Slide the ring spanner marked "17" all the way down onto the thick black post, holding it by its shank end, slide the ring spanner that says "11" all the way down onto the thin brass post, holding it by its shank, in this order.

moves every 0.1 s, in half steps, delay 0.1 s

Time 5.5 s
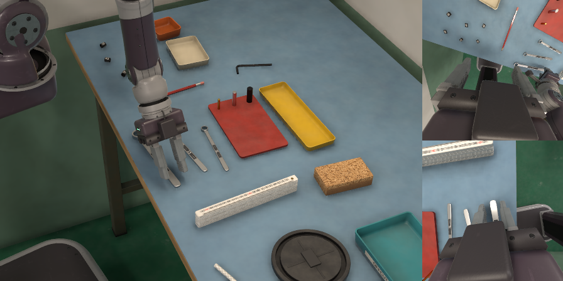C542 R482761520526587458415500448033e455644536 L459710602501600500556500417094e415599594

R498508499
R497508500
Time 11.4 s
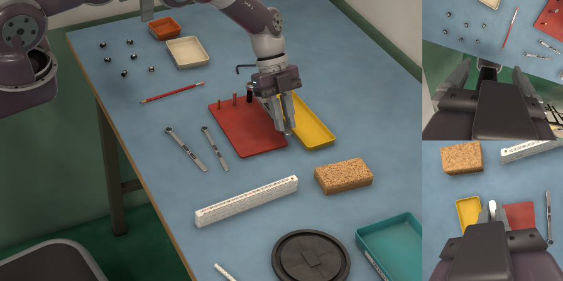C542 R543753548523587456409504460017e482660545 L459710602501600500556500417094e415598594

R497508500
R498508499
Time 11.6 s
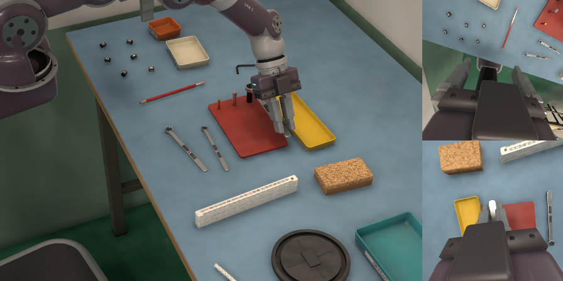C542 R543754548523587456409504460017e482662545 L459710602501600500556500417094e415598594

R498506499
R497506500
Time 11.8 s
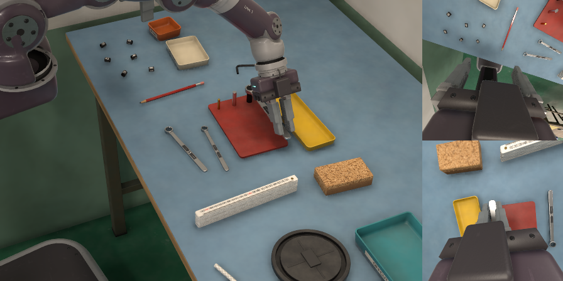C542 R543755548523587456409504460017e482663545 L459710602501600500556500417094e415598594

R497508500
R497510500
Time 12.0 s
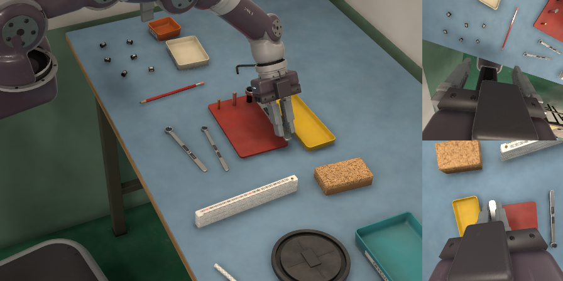C542 R543756548523587457409504460017e482663545 L459710602501600500556500417094e415598594

R497508500
R497508500
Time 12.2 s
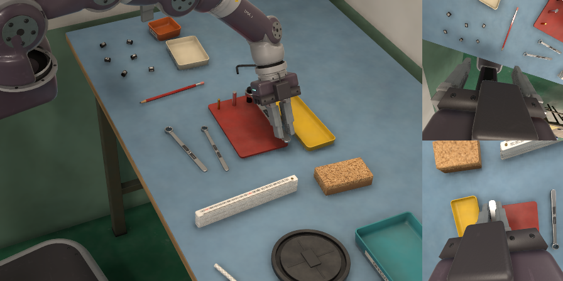C542 R543758548523587456409504460017e482665545 L459710602501600500556500417094e415598594

R497508500
R497508500e503508502 Le503502502
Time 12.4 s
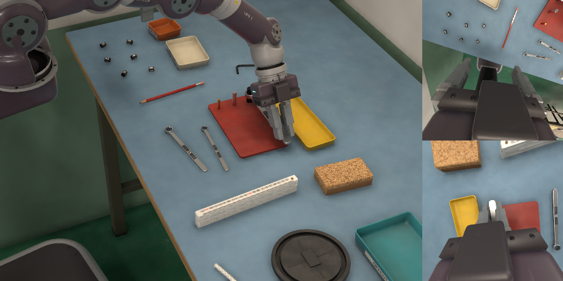C542 R543759548523587456409504460017e482667545 L459710602501600500556500417094e415598594

R497508500e503508502
R498508499e502512501 Le502504501
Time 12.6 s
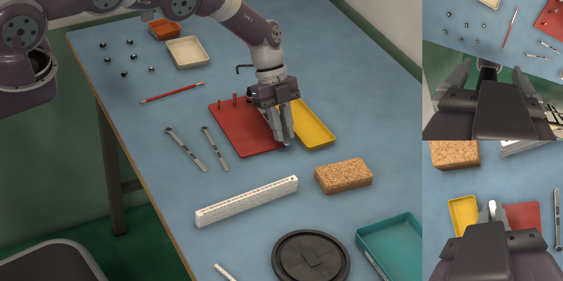C542 R543760548523587456409504460017e482668545 L459710602501600500556500417094e415598594

R498506499
R497504500
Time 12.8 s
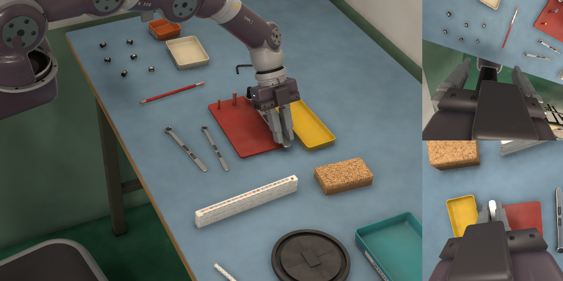C542 R543761548523587456409504460017e482669545 L459710602501600500556500417094e415598594

R497504500
R497504500
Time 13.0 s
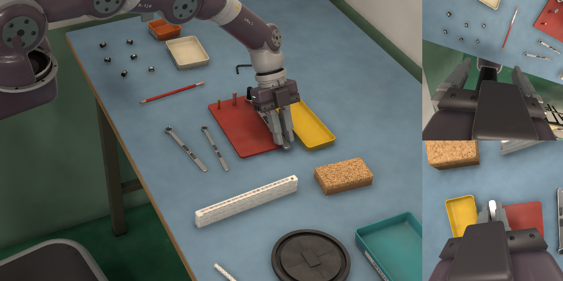C542 R543762548523587456409504460017e482669545 L459710602501600500556500417094e415598594

R496504499
R497496500
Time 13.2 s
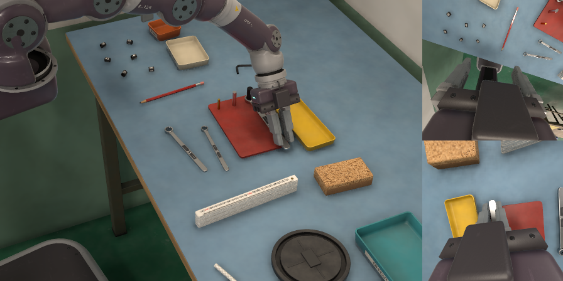C542 R543762548523587457409504460017e482670545 L459710602501600500556500417094e415598594

hold
R498498499
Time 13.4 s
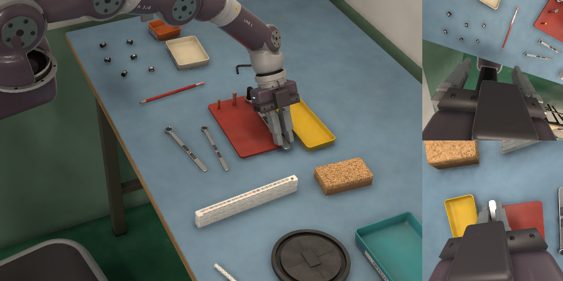C542 R543762548523587457409504460017e482670545 L459710602501600500556500417094e415599594

hold
hold
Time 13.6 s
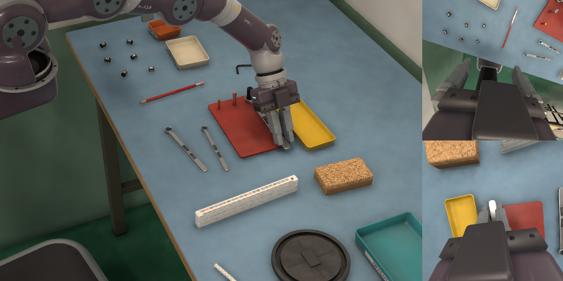C542 R543762548523587457409504460017e482669545 L459710602501600500556500417094e415598594

hold
R496498499500500500513
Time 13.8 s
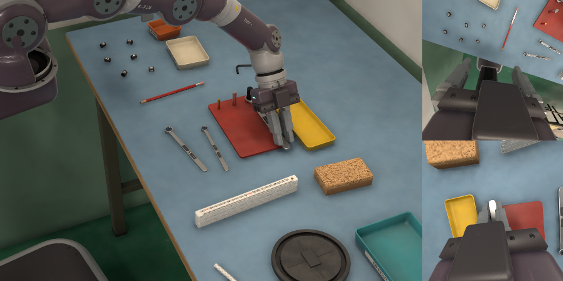C542 R543762548523587457409504460017e482670545 L459710602501600500556500417094e415598594

hold
hold
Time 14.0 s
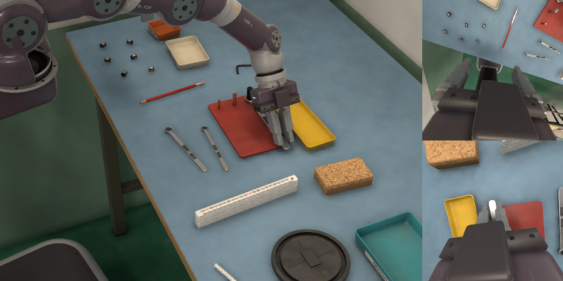C542 R543762548523587457409504460022e482669545 L459710602501600500556500417094e415598594

hold
R498498499
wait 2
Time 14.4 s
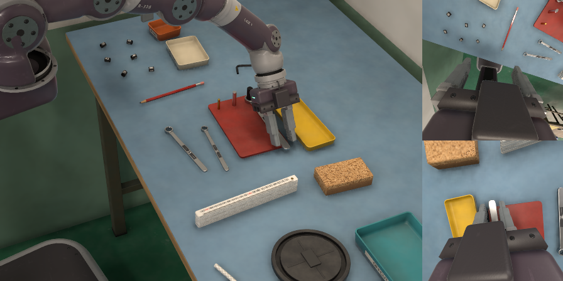C542 R543762548523587457409504460030e482669545 L459710602501600500556500417094e415598594

R490478500
R484462500502500501500
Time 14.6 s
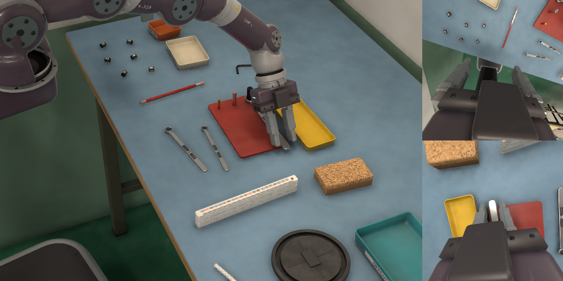C542 R542761548523587457409504460030e482667546 L459710602501600500556500417094e415599594

R473462505511500506500
R464472507523500510500
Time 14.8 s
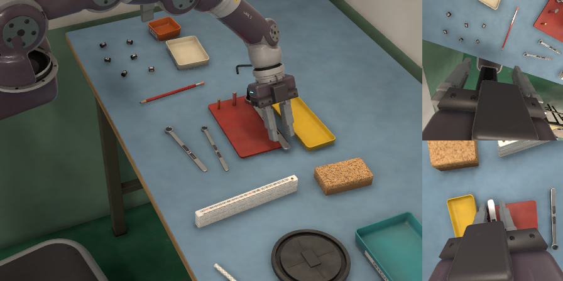C542 R541758548522588458409504460030e482664546 L459710602501600500556500417094e415598594

R457482509529502512500
R451488510532502515497
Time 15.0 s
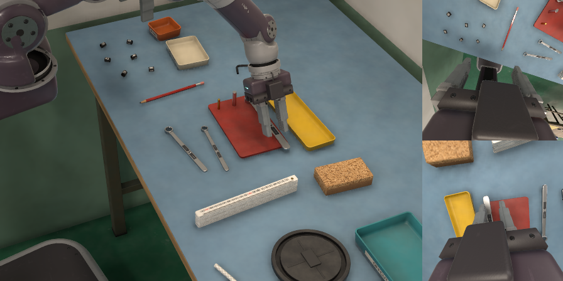C542 R535755549518594469408505460030e482652543 L459710602501600500556500417094e415598594

R449492510535502517500
R449494510535502517500
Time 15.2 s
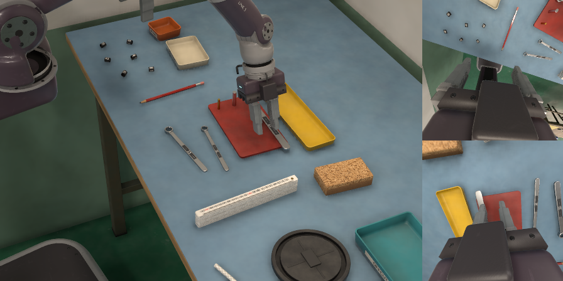C542 R530755551512598482408504461027e482646540 L459710602501600500556500417094e415599594

R447496512535502517500
R449496513535502517500
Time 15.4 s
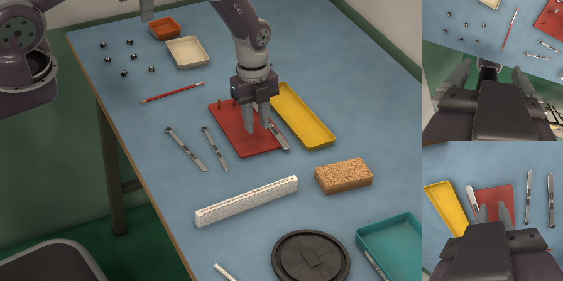C542 R524754552506600494408504462027e482642537 L459710602501600500556500417094e415599594

R449496513535502517500
R450496512535500517500
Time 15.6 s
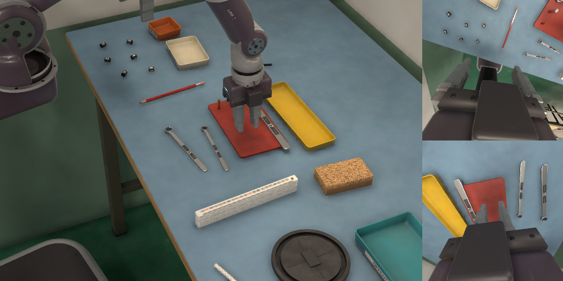C542 R520754553502600504407503463027e483640536 L459710602501600500556500417094e415599594

R449498510535500517497
R449500513534502514500
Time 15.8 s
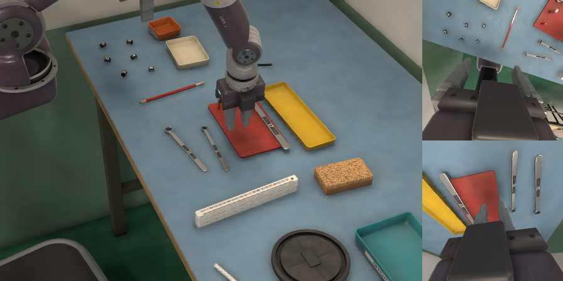C542 R515754554496599516407502463026e483639532 L459710602501600500556500417094e415599594

R449502513534502514500
R452504513536502516500
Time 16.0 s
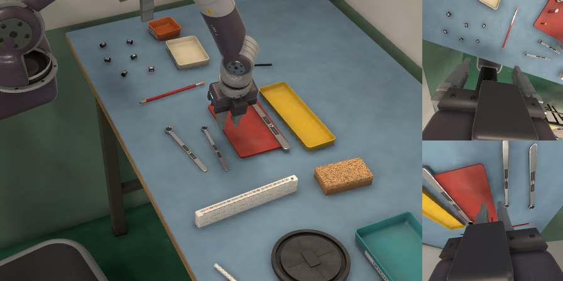C542 R508755556490594531407502464024e482640527 L459710602501600500556500417094e415599594

R459508511530502514500
R465514508523500510500
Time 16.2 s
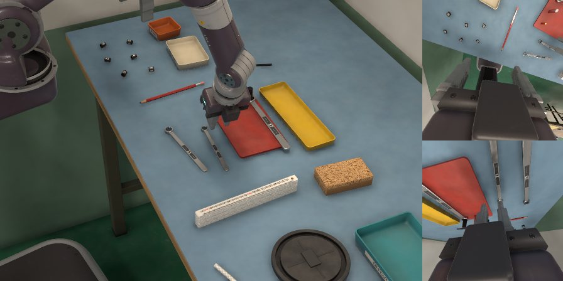C542 R504756557485590542406501465024e482643524 L459710602501600500556500417094e415599594

R475522506513500506500
R484524500
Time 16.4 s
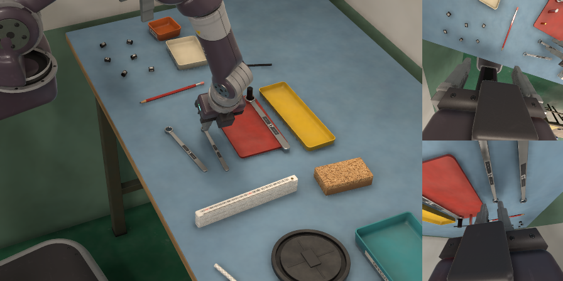C542 R501759557483587547406501465024e482646523 L459710602501600500556500417094e415599594

R492514501
hold
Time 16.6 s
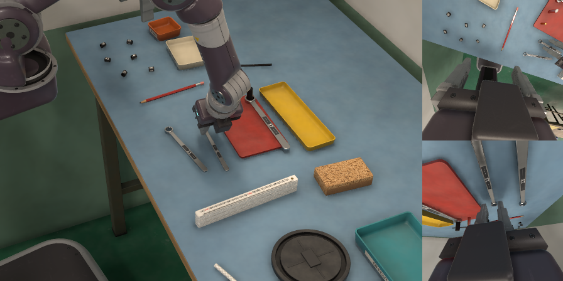C542 R500761557483587547406501465024e482648523 L459710602501600500556500417094e415599594

R497498500
hold
hold
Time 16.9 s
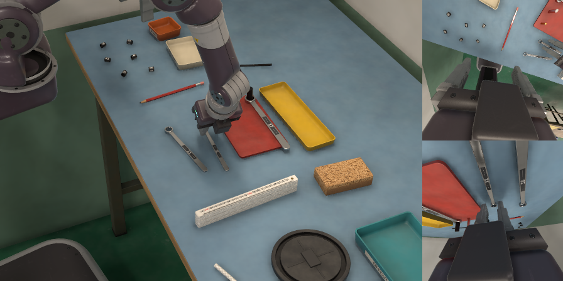C542 R500761557483587547406501465024e482648523 L459710602501600500556500417094e415599594

R498502499
R500508497
R500510497
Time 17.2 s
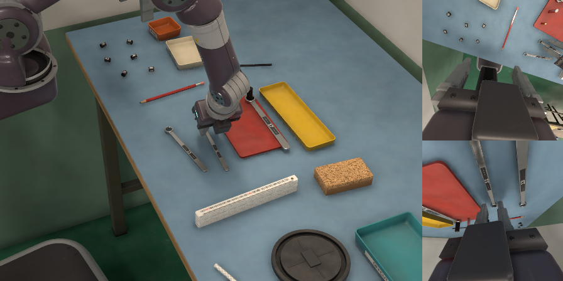C542 R500761557483587547406501465024e482649522 L459710602501600500556500417094e415599594

R500508500
R497508500
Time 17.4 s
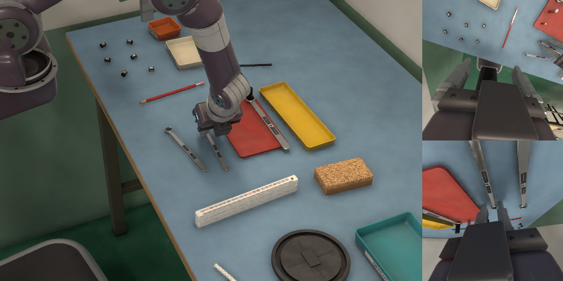C542 R501763557483587547406501465024e483650522 L459710602501600500556500417094e415599594

R497508500
R497506500
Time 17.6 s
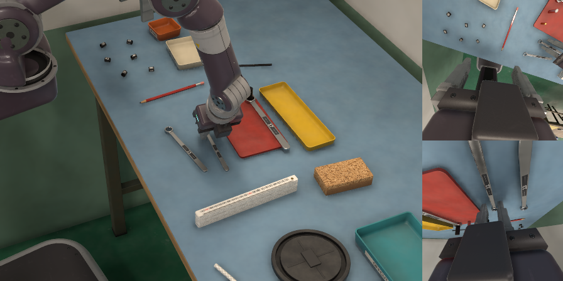C542 R501764557483587547406500465024e483651522 L459710602501600500556500417094e415599594

R499506502
R497506500
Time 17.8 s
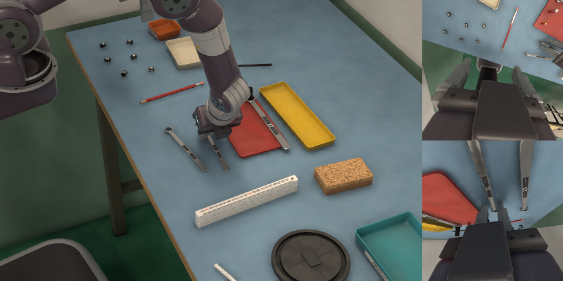C542 R501765557483587547406501465024e483652522 L459710602501600500556500417094e415599594

R497498500
hold
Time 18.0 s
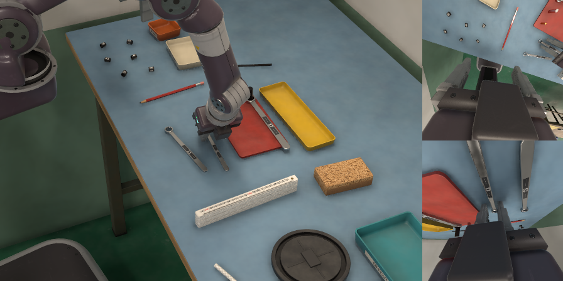C542 R501765557483587547406501465023e483652522 L459710602501600500556500417094e415599594

hold
hold
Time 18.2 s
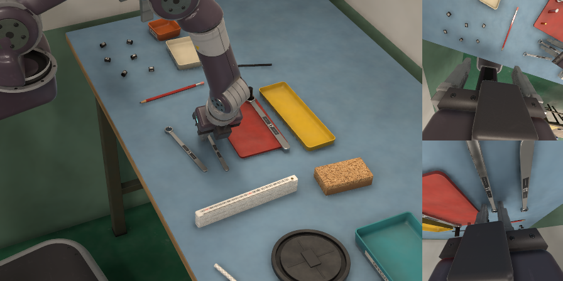C542 R501765557483587547406501465024e483652522 L459710602501600500556500417094e415599594

hold
hold
R498498499500500500476
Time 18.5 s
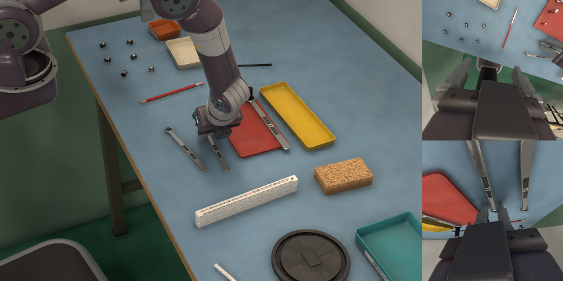C542 R501765557483587547406501465024e483652522 L459710602501600500556500417094e415599594

hold
R497498500
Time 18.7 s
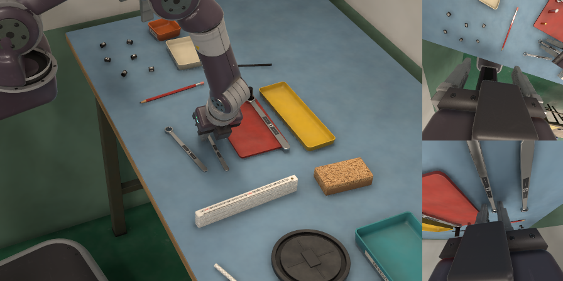C542 R501765557483587547406501465008e483652522 L459710602501600500556500417094e415599594

hold
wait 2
R499484502
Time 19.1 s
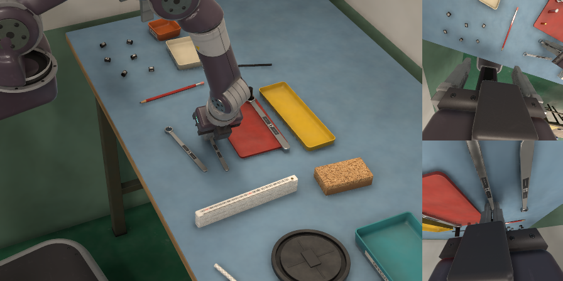C542 R501765557483587547406501465008e483652522 L459710602501600500556500417094e415599594

R499468502
R501452506
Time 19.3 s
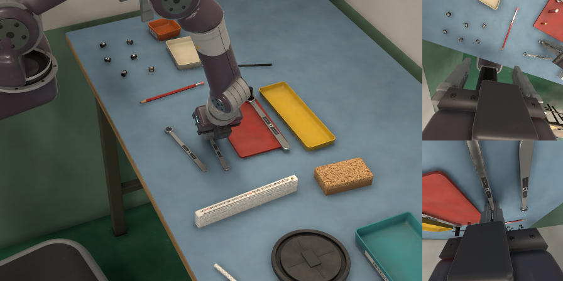C542 R501763557483587547406501465008e482649522 L459710602501600500556500417094e415599594

R503444515500498500500
R515450540500496500500
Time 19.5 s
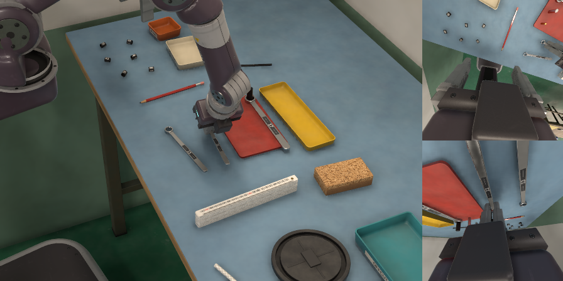C542 R501757558484587547406501465008e482643523 L459710602501600500556500417094e415599594

R527462559500496500500
R529482563500496500500
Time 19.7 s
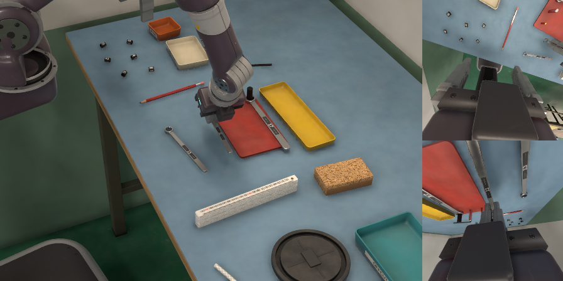C542 R504752563483587547407501464008e482642527 L459710602501600500556500417094e415599594

R525498555
R517508536
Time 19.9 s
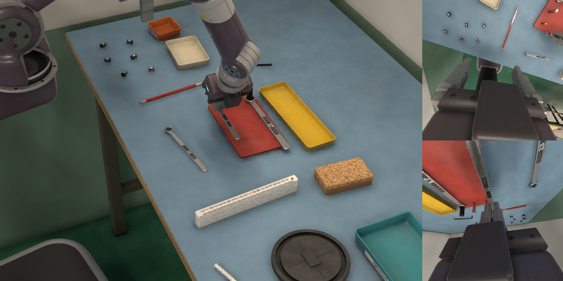C542 R507751570482587546407500462008e482644531 L459710602501600500556500417094e415599594

R510508520
R503504510
